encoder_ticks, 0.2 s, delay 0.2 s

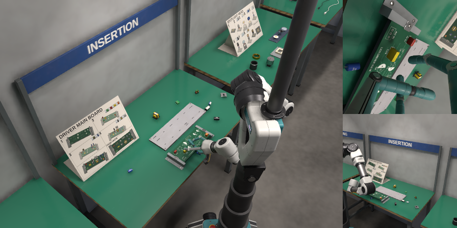R joints -48 23 -27 122 -60 -69 97, 233 -311 85, 57 -51 -65, 49 -43 76, 55, tips 0 53 154, 21 12 200, -21 12 200. Torso joints 524. Base. Camera 365 817 1513, -2 -70 -71, -100 3 0
1504,2308,1737,3439,1367,1263,3157,55,0,53,154,21,12,200,-21,12,200,524,0,0,2048

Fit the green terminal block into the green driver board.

1476,2313,1731,3559,1376,1205,3076,55,0,53,154,21,12,199,-21,12,200,525,0,0,2048
